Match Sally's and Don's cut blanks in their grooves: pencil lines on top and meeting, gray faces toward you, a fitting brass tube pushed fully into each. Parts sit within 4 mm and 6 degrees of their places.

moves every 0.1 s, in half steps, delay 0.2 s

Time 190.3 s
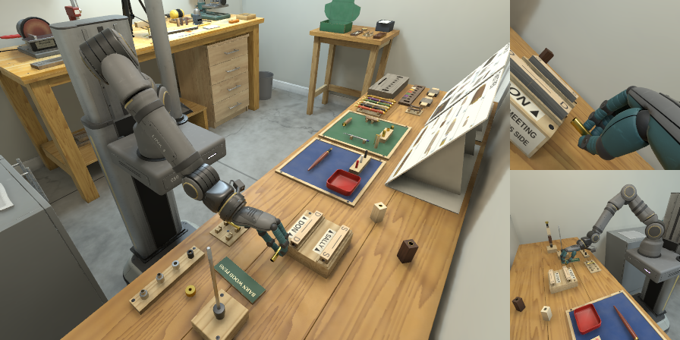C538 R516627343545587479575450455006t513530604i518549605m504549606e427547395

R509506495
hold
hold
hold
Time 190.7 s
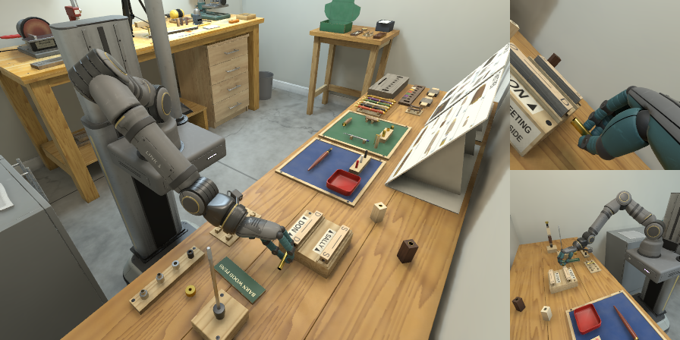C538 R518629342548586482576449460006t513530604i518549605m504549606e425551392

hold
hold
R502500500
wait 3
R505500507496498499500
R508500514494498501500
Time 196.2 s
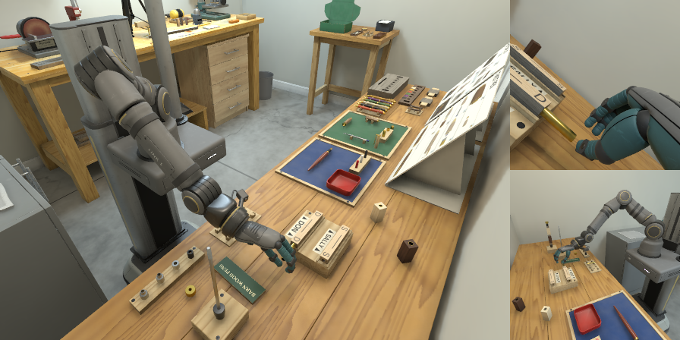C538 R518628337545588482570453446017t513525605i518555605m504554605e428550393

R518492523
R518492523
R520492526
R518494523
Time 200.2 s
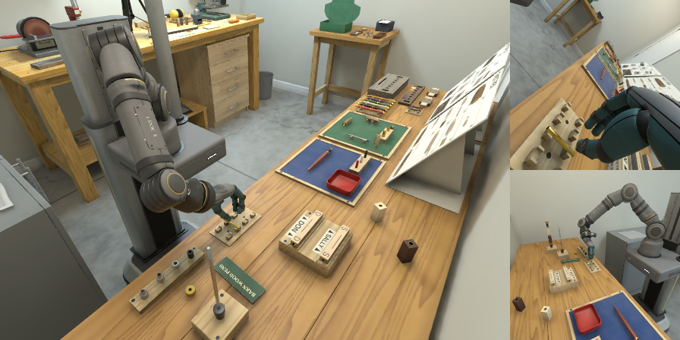C538 R488626370519597512561478576015t513526605i517553605m504553605e434543399

hold
hold
hold
R500512498e495508491
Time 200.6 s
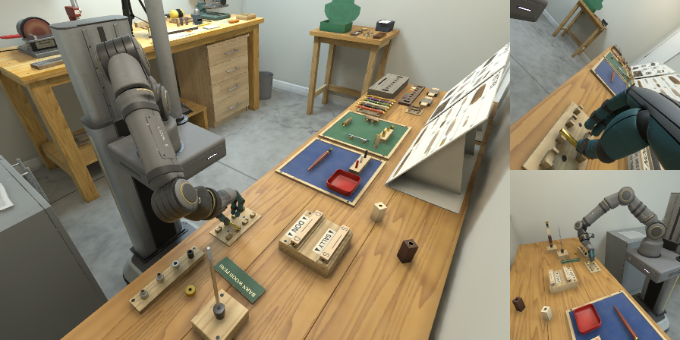C538 R488629371513598516560479577015t513526605i517553605m504553605e436546398

R500522498
R500530498
R500526500
R500518500
hold
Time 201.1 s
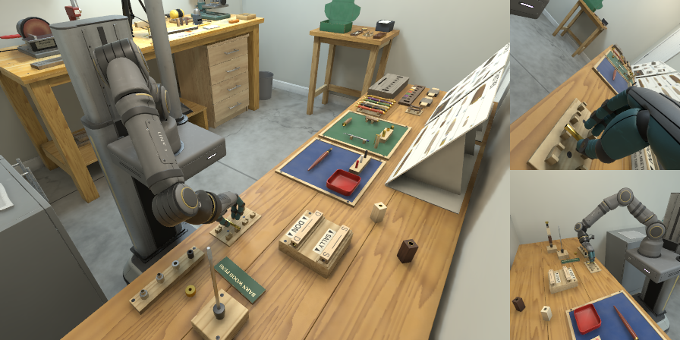C538 R488633370513598516560479577015t513526605i517553605m504553605e436548396

hold
hold
Rt500504500i500498500m500498500
Rt500506500i500495500m500496500
Rt500506500m500496500
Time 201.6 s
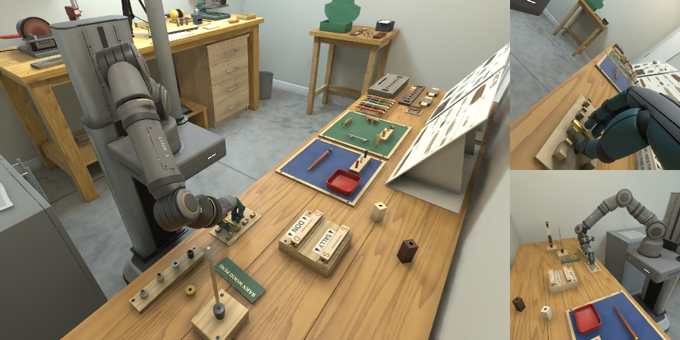C538 R488634370513598516560479577015t513526605i517553605m504553605e436548395

Rt500506500i500495500m500496500
Rt500506500i500495500m500496500
Rt500501499i501500500m500495500
Rt500505498i500497499m500500499
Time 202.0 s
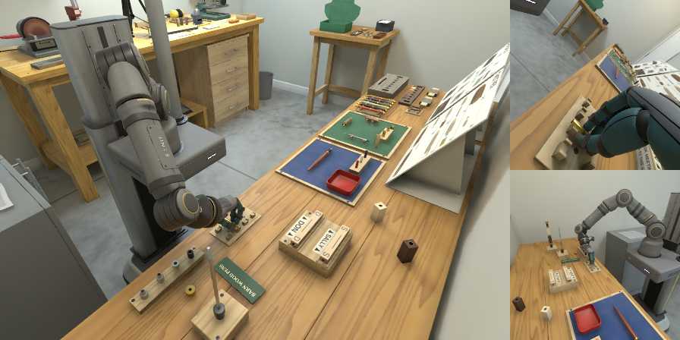C538 R488634370513598516560479577004t513532605i517548606m504548605e436548395

Rt500507497m500500499
hold
Rt501505499i500496499
hold
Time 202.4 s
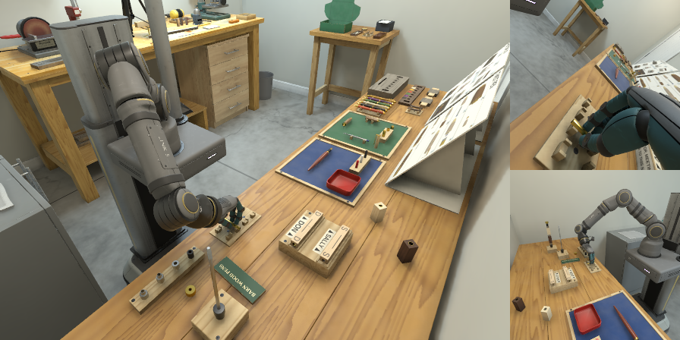C538 R488634370513598516560479577003t513532605i518548606m504549605e436548395

hold
hold
hold
Ri500498499
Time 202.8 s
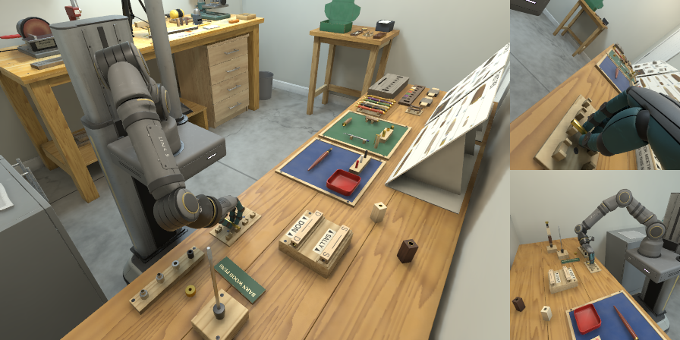C538 R488634370513598516560479577004t513532605i518548606m504549605e436548395

hold
hold
Rt500505498
hold
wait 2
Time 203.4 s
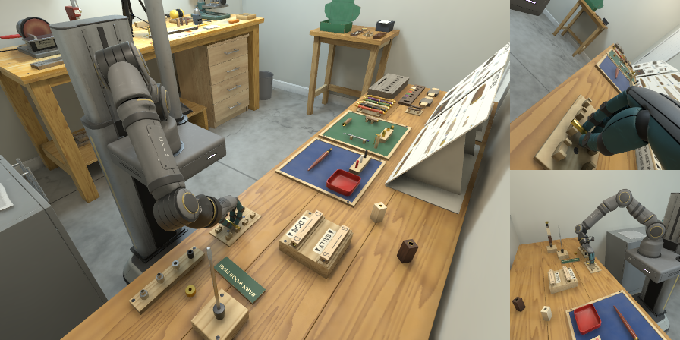C538 R487634370513598516560479577004t513532605i518548606m504549605e436548395

hold
R502480498502502500500
R507462493502508500500
R524456478505524497500
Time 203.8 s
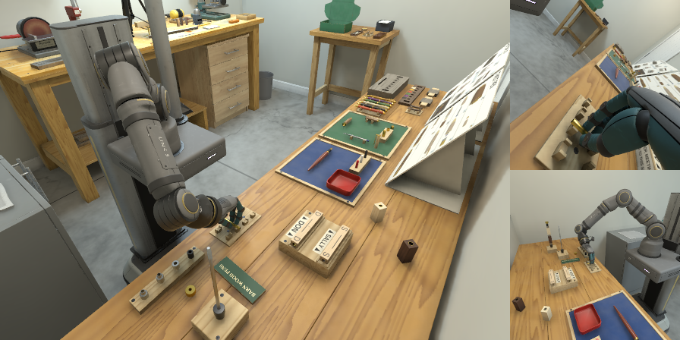C538 R488634370513598516560479577003t513532605i518548606m504549605e436548395

R543462461509542495500
R558468447512556492500
R565474440512562490500
R567478439510566488500e493506493
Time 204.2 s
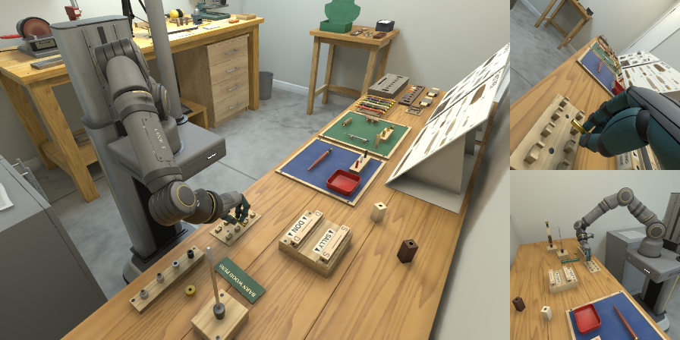C538 R494627365519597517574475562003t513533604i518548606m504549605e436547396

R568484437510568488500e493504495
R570488437508568487500e495504495
R570492437507568485500
R569496439505568485500
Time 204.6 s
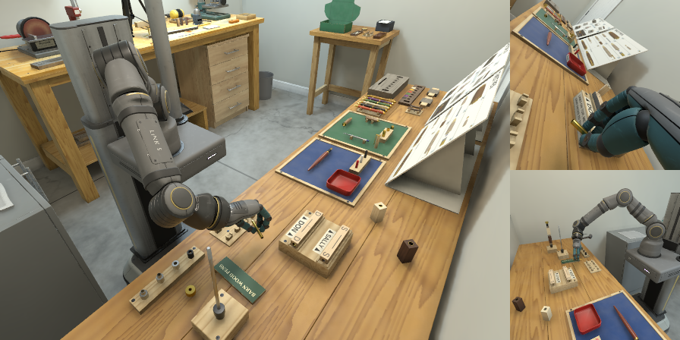C538 R508623352533594512591465522003t513533604i518548606m504549605e435548395

R569500439505568485500
R571504439503568484500
R569508441501568484500
R566514445498564486500
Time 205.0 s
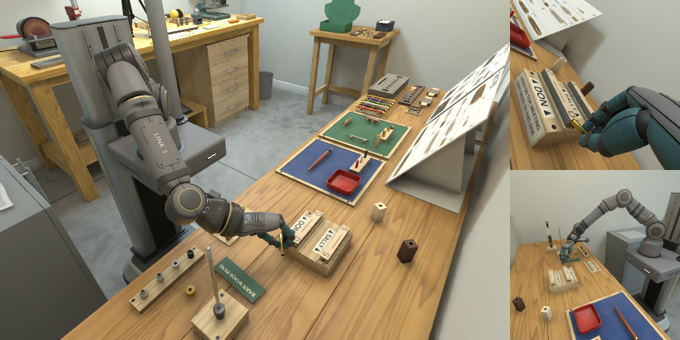C538 R521623341544590499589456485003t513533604i518548606m503549605e436549395

R559518451498558487500
R548526468499544492500
R538532482499528496500
R523526494
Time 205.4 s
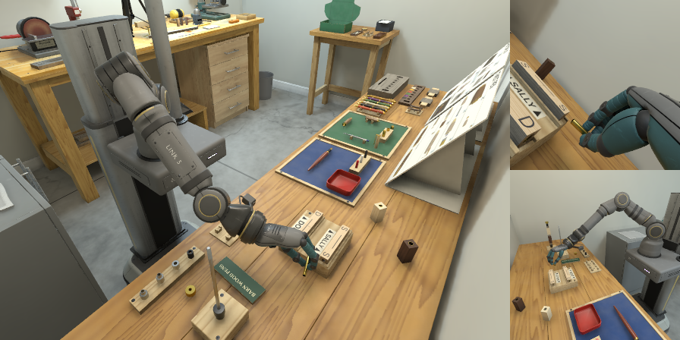C538 R530625333548586485577450460003t513533604i518548606m503549605e437554391

R513514498
hold
hold
hold
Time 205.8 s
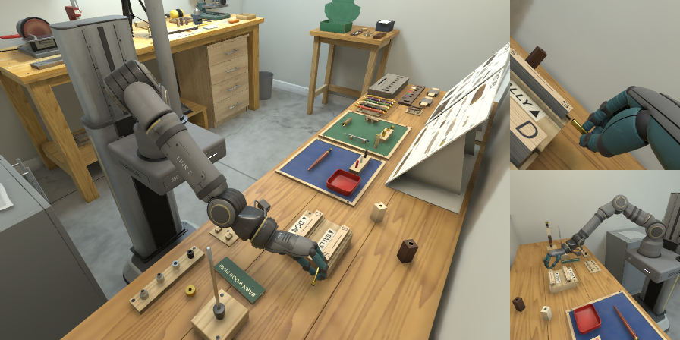C538 R533629332548586481574449456003t513533604i518548606m504549605e441556391

R505500507500502502500
R508500512500504502500
R508500512
R507500507
R504500503498502500500
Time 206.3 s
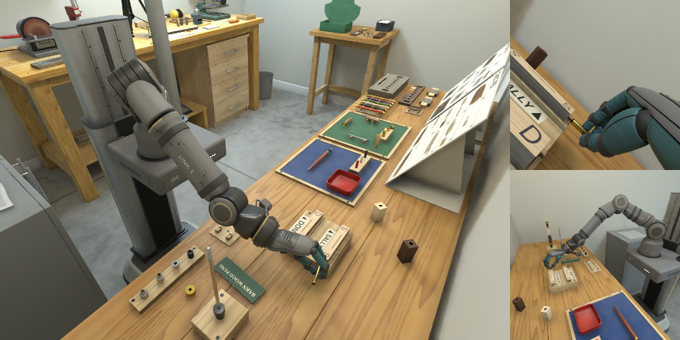C538 R534629334547586481574450455003t513533604i518548606m504549605e443555392

R504500501
R504500503498504502500
R502500502498508502500
R501500504497512504500
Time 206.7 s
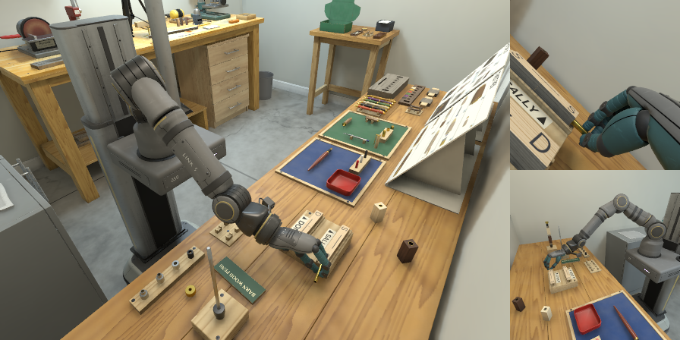C538 R535629334546586479573450454003t513533604i518548606m503549605e444555393

R501498506495516503500
R501498508493520505500
R500496510493520505500
R502496511495516503500
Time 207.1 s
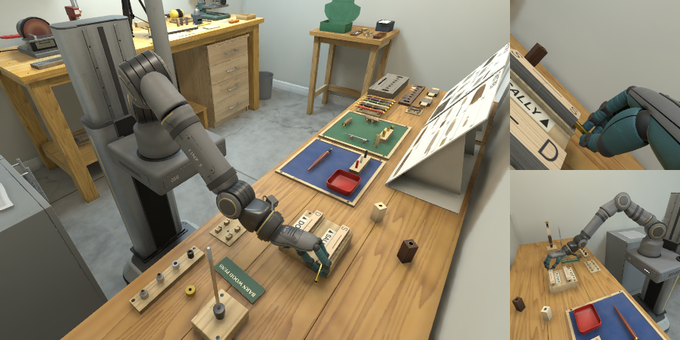C538 R535629335543586475571450450003t513533604i518548606m503549605e450551398

R504498511
R505498507
hold
hold
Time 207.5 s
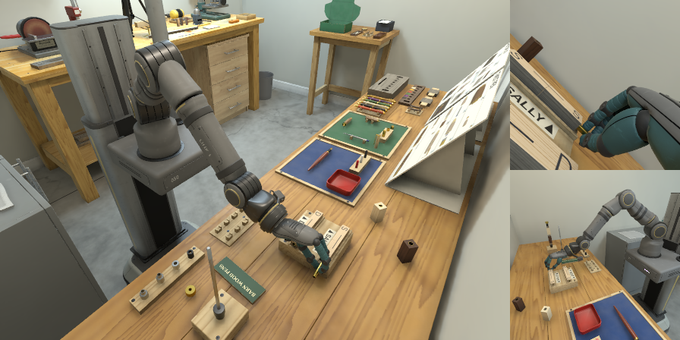C538 R535628337539586469567450446003t513533604i518548606m503549605e454549402

hold
Rt500502500i500499500m500499500
Rt501500500i500499500m500499500
Rt500499500i500501500m500501500
Rt500499500i500502500m500502500
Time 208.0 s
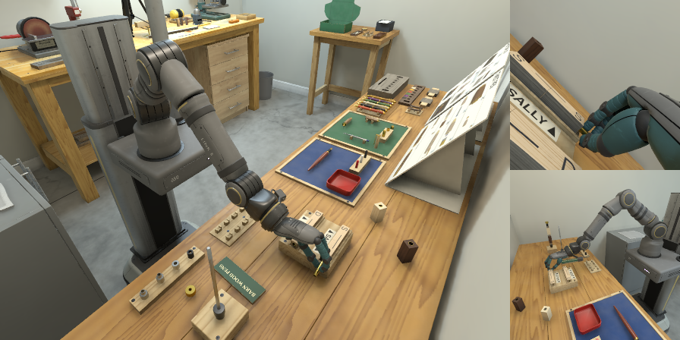C538 R535628337539587469567450446005t513532605i518549606m503549606e454549403

Rt500498500i500503500m500503500
Rt500497500i500503500m500503500
Rt500494500i500505500m500505500
Rm500503500
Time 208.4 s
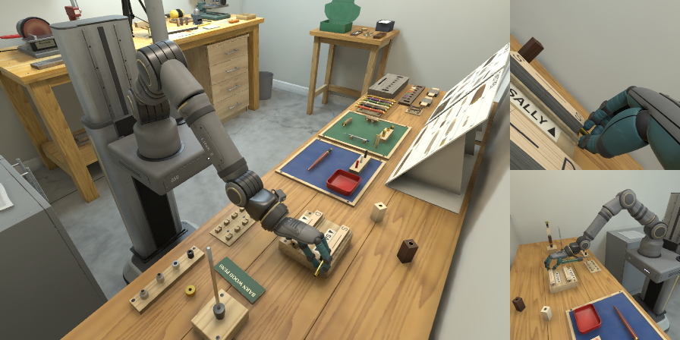C538 R535628337539587469567450446009t513530605i518551606m503552605e454549402

Ri500502500m500501500
hold
hold
Rt500499500
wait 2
